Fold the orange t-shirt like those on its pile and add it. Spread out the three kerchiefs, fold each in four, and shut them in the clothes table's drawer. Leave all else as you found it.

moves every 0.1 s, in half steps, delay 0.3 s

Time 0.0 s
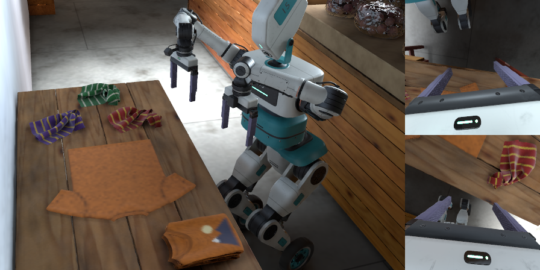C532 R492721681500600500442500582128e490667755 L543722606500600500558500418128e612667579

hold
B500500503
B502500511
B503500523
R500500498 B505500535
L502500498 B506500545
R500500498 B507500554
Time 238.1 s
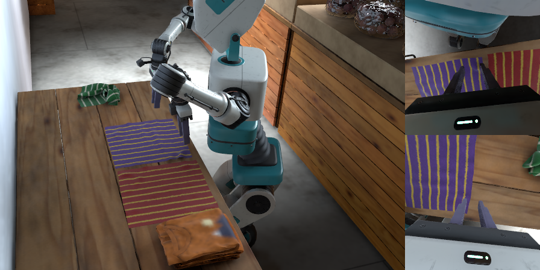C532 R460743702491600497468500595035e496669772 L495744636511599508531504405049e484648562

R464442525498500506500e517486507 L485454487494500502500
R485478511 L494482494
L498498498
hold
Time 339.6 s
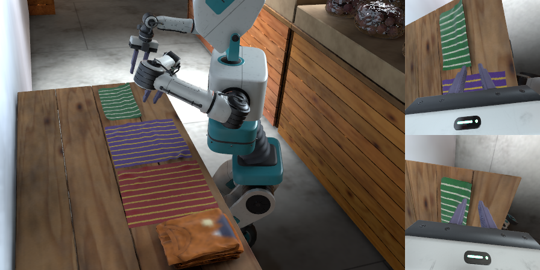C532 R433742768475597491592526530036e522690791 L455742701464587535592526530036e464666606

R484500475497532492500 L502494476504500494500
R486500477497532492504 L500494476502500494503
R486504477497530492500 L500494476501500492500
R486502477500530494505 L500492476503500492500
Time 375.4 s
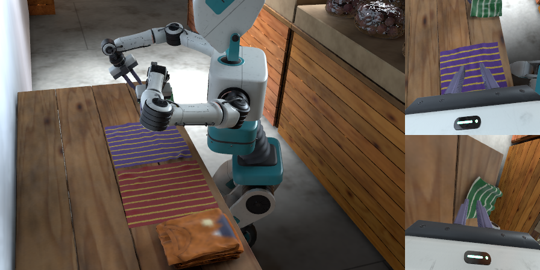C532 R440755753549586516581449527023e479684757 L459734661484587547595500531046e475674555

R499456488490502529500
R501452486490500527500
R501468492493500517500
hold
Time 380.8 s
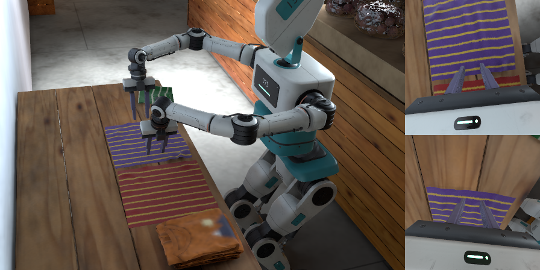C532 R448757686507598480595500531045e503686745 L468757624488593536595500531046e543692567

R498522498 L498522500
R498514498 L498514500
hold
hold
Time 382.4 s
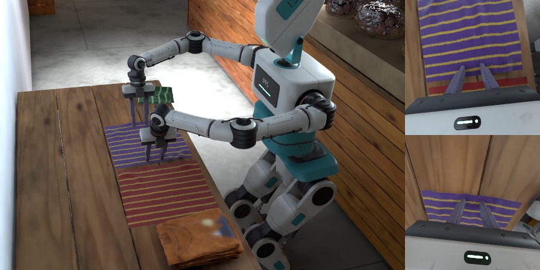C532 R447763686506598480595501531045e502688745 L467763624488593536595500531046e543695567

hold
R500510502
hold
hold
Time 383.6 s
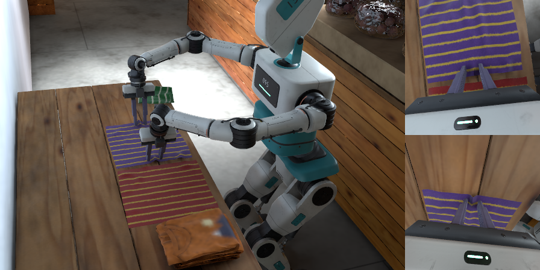C532 R447763686506598480595500531030e502689745 L467763624488593536595500531031e543695568

hold
L500508500
hold
hold
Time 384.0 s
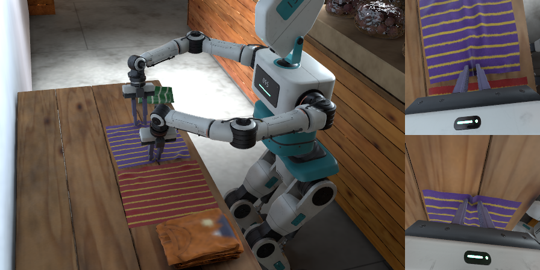C532 R447763686506598480595500531030e502689745 L467763624488592536595500531022e543695568

L500510500
R500508502500500500493 L500510500498500498493
hold
hold
L500508498500500500500
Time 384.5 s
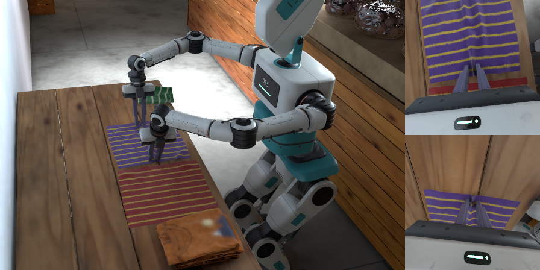C532 R447763686506598480595500531014e502689745 L467763624488592536595500532022e543695568

R498508500502500498494 L500510498500500500494
hold
R500508500500500500500
R500510502
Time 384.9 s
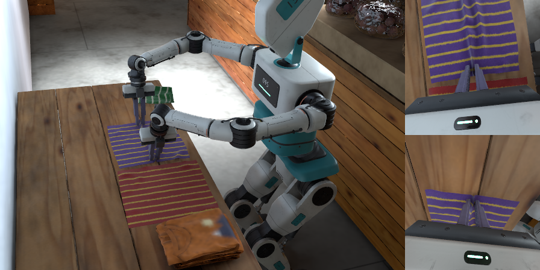C532 R447763686506598480595500531007e502689745 L467763624488593536595500532009e543695568

R500510502500500500495 L500510500500500498495
hold
hold
hold
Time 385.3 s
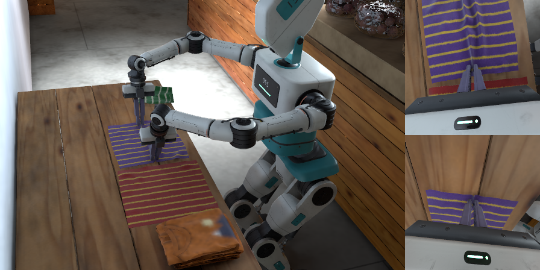C532 R447763686506598480595501531002e502689745 L467763624488593536595500532002e543695568

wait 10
R500488502500500500500 L502490498498500502500
R500466504498500502500 L502468498496500504500
R500450502498500504500 L502452498498500506500
R500450500498500506500 L502450498498500506500
R498452498 L500454498498502504500
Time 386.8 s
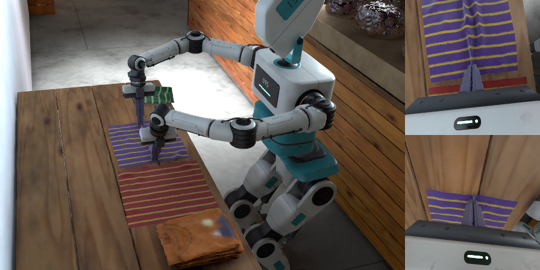C532 R447761686506598480595501531002e503687746 L467761624487593535595501532002e543693567

R498450500498500504500 L498452500496502506500
R498448500497500508500 L498448500497500510500
R496444500495500514500 L496444498497500512500
R496442498495500516500 L496442498495500514500
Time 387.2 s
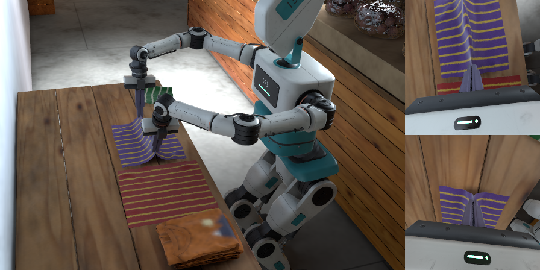C532 R447750687502598479595505531002e504683748 L468750624484593534595506531002e545687564

R494440496495500514500 L494442500495500516500
R494444498495500514500 L494442498495500516500
R494450498493500517500 L494448498493500517500
R490458497494500521500e520488526 L490458497494500521500
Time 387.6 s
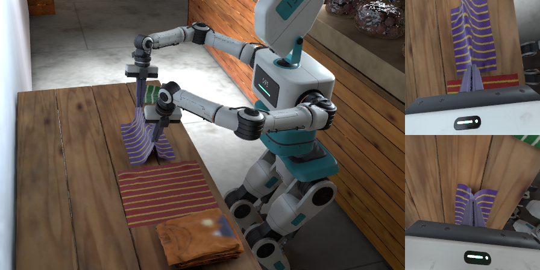C532 R446738686492597475594516531002e508679753 L467738624474592530594517531002e547681561

R484468495492500525500e520494528 L484468495492500525500
R477476492490500529500e520502530 L477476492490500529500
R471482492490500529500 L473482492492500529500
R481490493493500519500 L482488495495500516500
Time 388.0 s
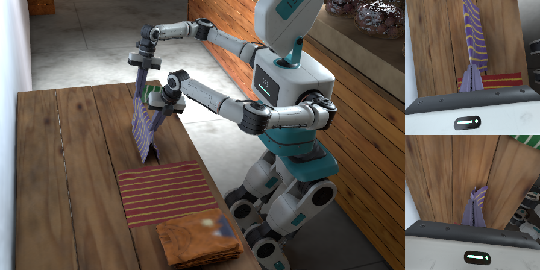C532 R444727686478593471590530530002e511677759 L465727623461588526590532529002e550675559

L494496496498500506500
R498500500
hold
hold
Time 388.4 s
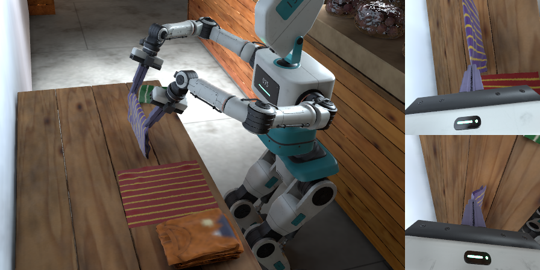C532 R440724684464587466584546528002e514678762 L461724622447582522584547528002e552674557

hold
hold
hold
hold
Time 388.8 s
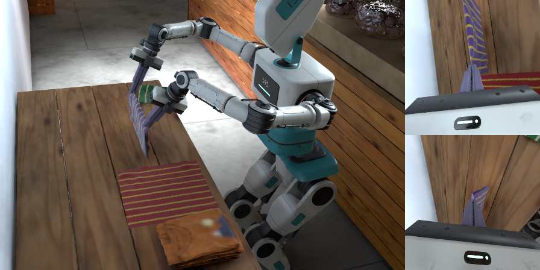C532 R439724684463587466584546528002e514678762 L461724622447582522584547527002e552674557

hold
hold
hold
hold
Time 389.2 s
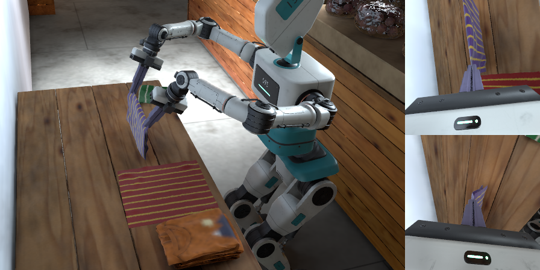C532 R439724684463587466584546528002e514678762 L461724622447582522584547527002e552674557

hold
hold
hold
hold
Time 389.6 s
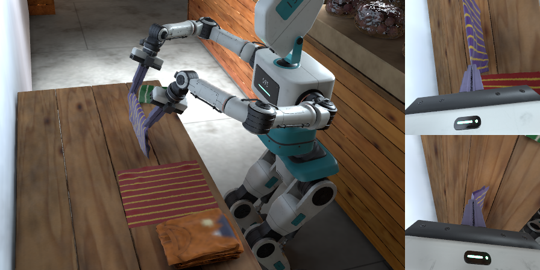C532 R439724684463587466584546528002e514678762 L461724622447582522584547527002e552674557

hold
hold
hold
hold
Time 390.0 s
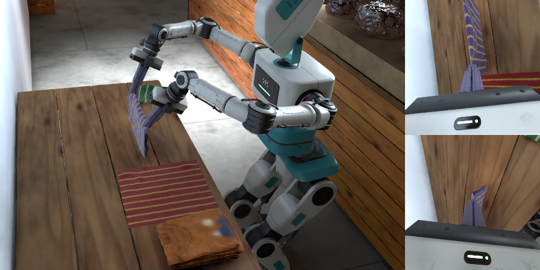C532 R439724684463587466584546528002e514678762 L461724622447582522584547527002e552674557

hold
hold
hold
hold
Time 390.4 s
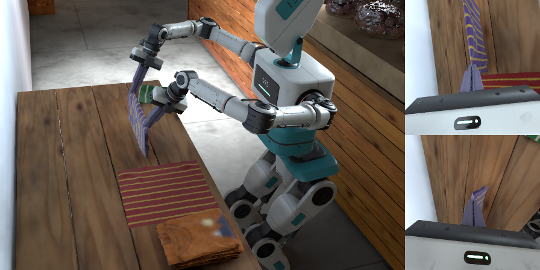C532 R439724684463587466584546528002e514678762 L461724622447582522584547527002e552674557

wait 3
R504514502498500506500 L502516502498500504500
R508530503499500510500 L506530504497500508500
R514536503497500512500 L510536505497500510500
R516534503497500510500 L514534505497500510500
R521536506497500510500 L519536507497500510500e509506487
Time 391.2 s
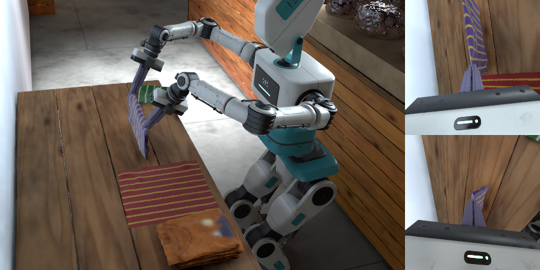C532 R440727685460585465582550527002e515680765 L461727622444581521582550527002e553675556

R523536508497500510500 L523536508497500510500e509506487
R529536510497500508500 L529536510497500508500e507510487
R531534510497500508500 L531538510499500508500e505514490
R533538509497500508500 L533538509499500508500
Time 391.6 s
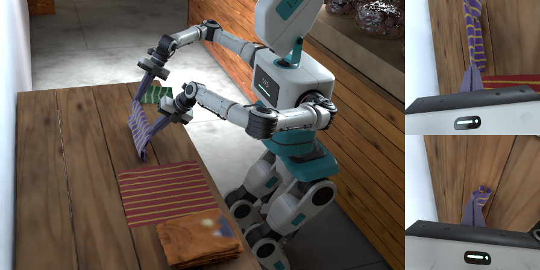C532 R444734686454581464578556526002e519683770 L464734623439577519579556526002e554677553

R535540511496500506500 L535538511497500508500
R537538511496500506500 L537538511496500506500
R539538511498500506500 L539540511496500506500
R537538511499500508500 L537538511499500508500
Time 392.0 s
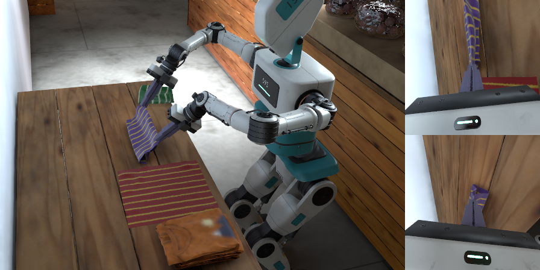C532 R452743688448576462574562524002e527688777 L472743626433572517574563524002e555681551

R535534511499500508500 L537536511499500508500
R537532511498498506500 L535532511498500506500
R535530511498498504500 L533528513498500504500
R531526510498500502500 L531526512498500502500
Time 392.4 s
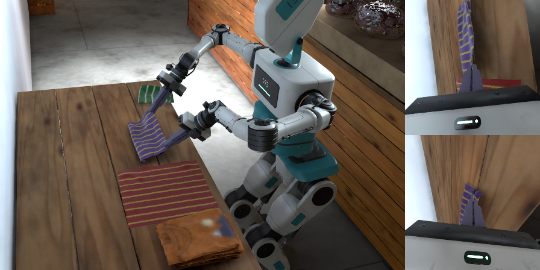C532 R460751691444573461570567523002e534692782 L481752628429569516570567523002e555687549

R531524510498500502500 L531524510498500502500
R529522510498500504500 L529522508498500504500
R525518510 L527518508e496516506
R516510505 L517512507e496506504
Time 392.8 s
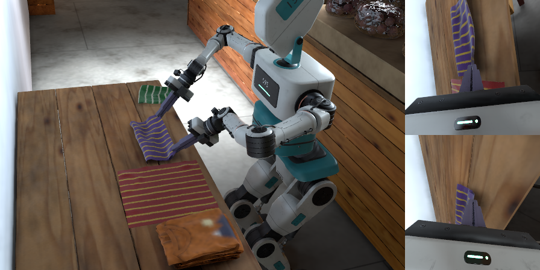C532 R467757693442571459568569523002e540694786 L488757631427567515569569523002e555693550

L504504502e498500502
hold
hold
hold
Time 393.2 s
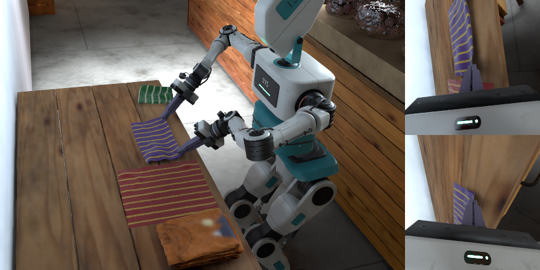C532 R471760694441570459568570522002e543694787 L491760632426566515568570522002e554695551

R496498498500500502510 L496496498500500502508
R492494497500500502518 L494492496500500502518
R492492497 L494490496
R494490498 L494488498
R500492500 L498492500
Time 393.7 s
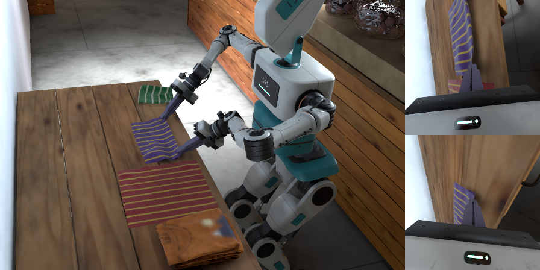C532 R470759694441569459567571522002e543694787 L491759632426566515567571522002e554695550

R502494502 L502494502
hold
hold
hold
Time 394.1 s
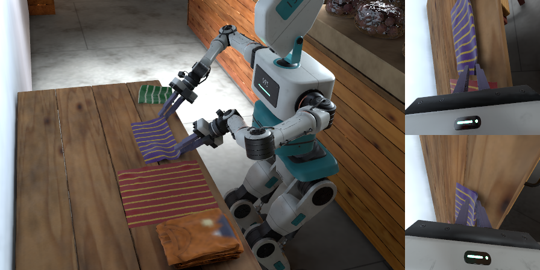C532 R469757694441569459567571522020e543694787 L490757632426565515567571522020e554694550

R517494507500500498500 L515496507500500498500
R531486516502500496500 L529490514502500496500
R533482515502500494500 L533484515502500494500
R529486510501500492503 L529484512501500492500
R525486506501500492503 L525486508501500492500
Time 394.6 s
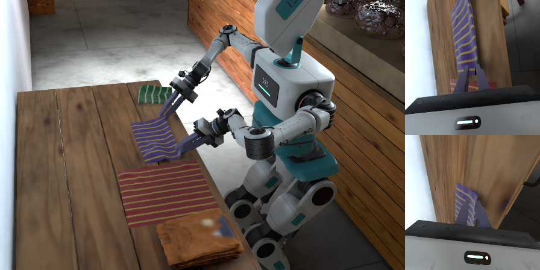C532 R472756695441570459568570522020e547694788 L492756633427566515568570522020e554693551

R520486502501500492505 L520486502502500494504
R514486497501506490500 L516486495501500492500e508474493
R509486491501514486509 L511484491503500488506
R507486487501520482500 L509482489503500484500
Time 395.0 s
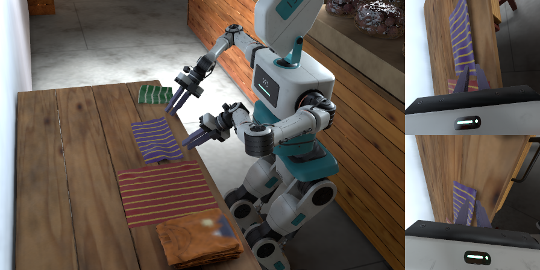C532 R477753697445573460571567523020e550694790 L498753635430569516571566523020e554691551

R505486486498522480504 L511482487503498484500
R502486480498524480500 L511482481501498484500
R500486476498524480504e437480465 L508482479501498484505
R496486472500524480500e435472461 L508480475503498484500
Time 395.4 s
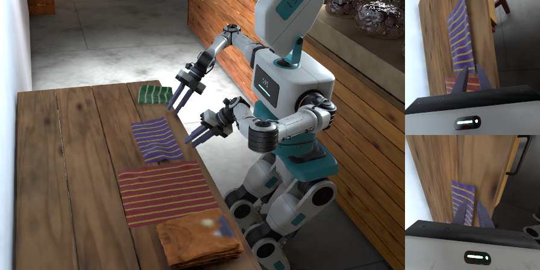C532 R480750695450580466581557515033e542693787 L501749633437576517577558525026e557684548

R495488468500524480504 L508480473503498484500
R491486463498524480500 L505480467503498484500
R489484457498522480504 L503478466503498484505
R486486453499522482500 L501478462503498484500
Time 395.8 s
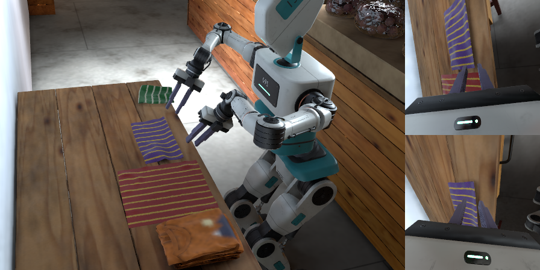C532 R480747691456586473589546501037e532689781 L503746629445582518583550527031e560680545

R484486451499522482500 L497478462501500484500
R490492469499514488500 L498486474
R495498490 L499496492500500498500
hold
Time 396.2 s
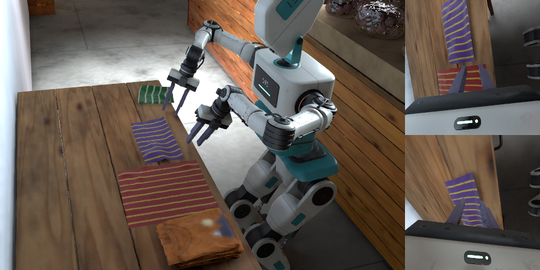C532 R477744680467592480594530482045e515682765 L504740620457588519588537529036e567677540

hold
hold
hold
R493500492502512494500
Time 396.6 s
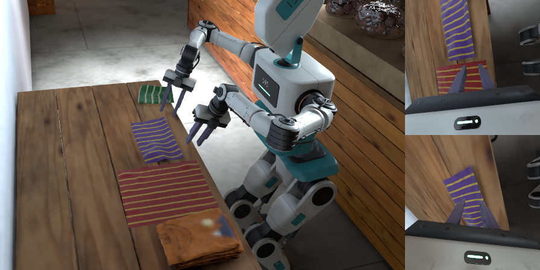C532 R476743678469593481594527478045e514682764 L504739618459589519589535529036e568677540

R489502485503526488504
R486504481503530486500
R489504483503530486506
R489504483501530488500
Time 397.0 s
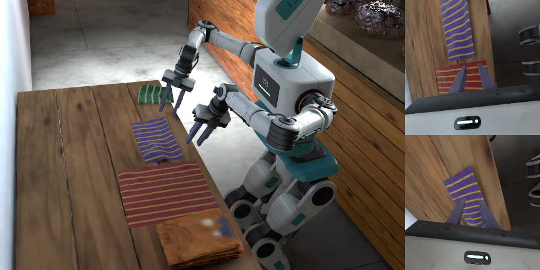C532 R475743676472595485593523470045e511681759 L504739618459589519589535529036e568677540

R488504481501530488504
R490506481503530486500
R490506481503530486500
R490508481501530486500
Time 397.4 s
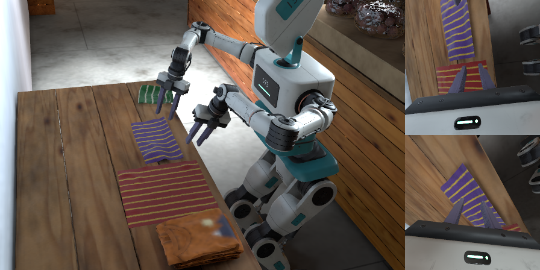C532 R473744672479598492585514449052e506680750 L504739618459589519589535529036e568677540

R491508483501530486504e487494463
R490508481503530488500
R492508479503530488500
R492512481501530488500
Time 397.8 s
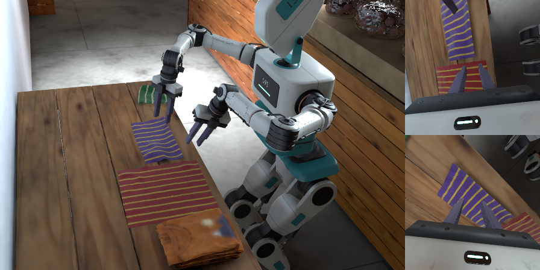C532 R471746668490599497572506431056e502679741 L504739618459589519589535529036e568677540

R492514481501530490505
R490524477500532494500
R488534475500532498500
R490540481500530500500
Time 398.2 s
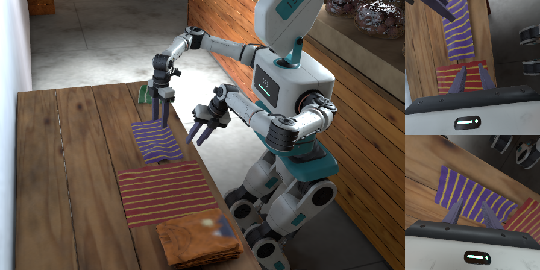C532 R469748664498600500557502418061e500680734 L504739618459589519589535529036e568677540

R493540487500528502500
R495536492498518502500
R498530498498506500503
R500528500500500500500
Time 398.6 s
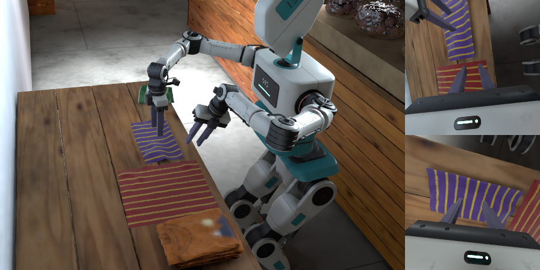C532 R467756659500600501534501406061e498684727 L504739618459589519589535529036e568677540

R500524500
R500512500
hold
R500500500
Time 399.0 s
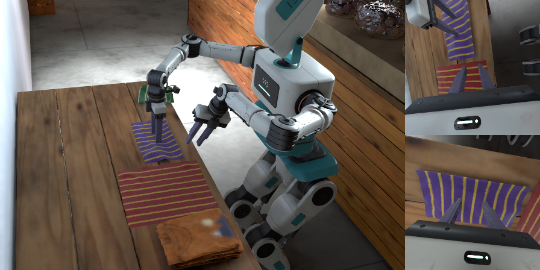C532 R467762659500600501531501405064e498687726 L504739618459589519589535529036e568677540

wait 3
R500502500
R500504500
R500504500
R500504500
R500504500
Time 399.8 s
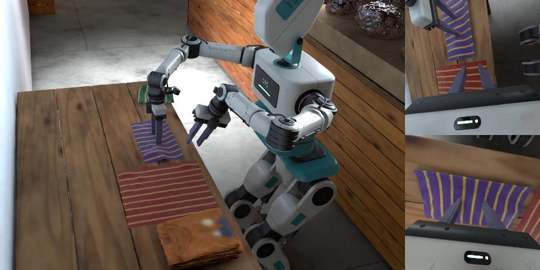C532 R467763659500600501531501405064e498687726 L504739618459589519589535529036e568677540

R500506500500500500497
R500506500500500500492
hold
R500508502
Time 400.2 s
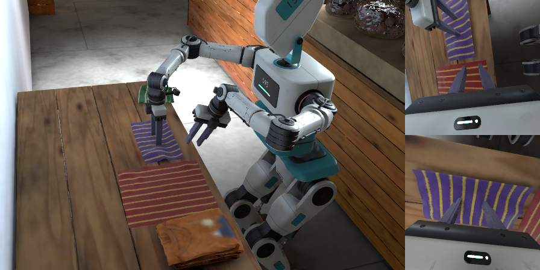C532 R467764659500600500531501405064e497687726 L504739618459589519589535529036e568677540

hold
R500508502502500500494
hold
hold
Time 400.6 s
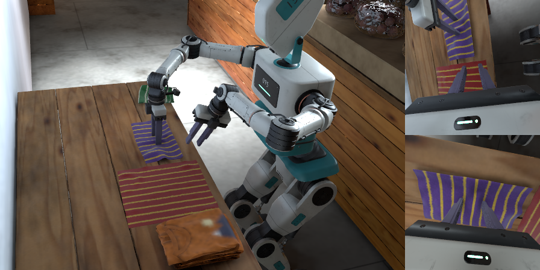C532 R467764658500600500531500405056e498687727 L504739618459589519589535529036e568677540

hold
R500510502500500500493
hold
hold
hold
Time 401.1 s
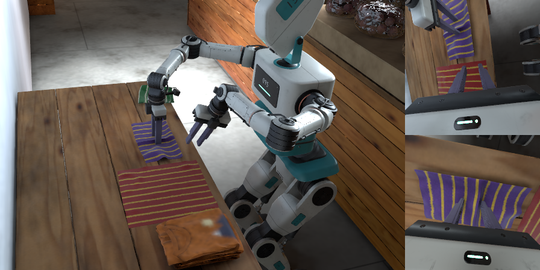C532 R467764658500600500531500405044e497687727 L504739618459589519589535529036e568677540

R500508504502500500494
hold
hold
R502510502
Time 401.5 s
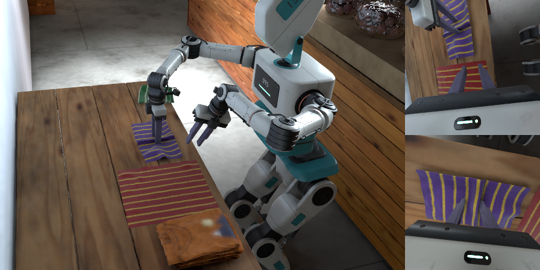C532 R467764658499600500531500405038e497687727 L504739618459589519589535529036e568677540

R502510502500500498493
hold
R500510504502500500500
hold
R500510502502500500494
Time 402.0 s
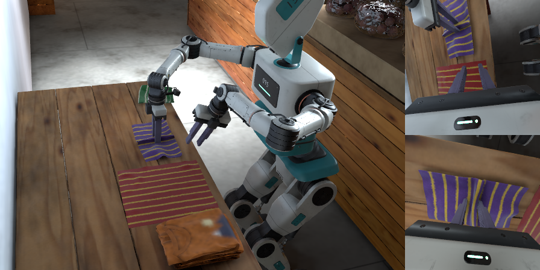C532 R467764658500600500531500405031e498687727 L504739618459589519589535529036e568677540

hold
hold
R500510504
R500510504500500500494
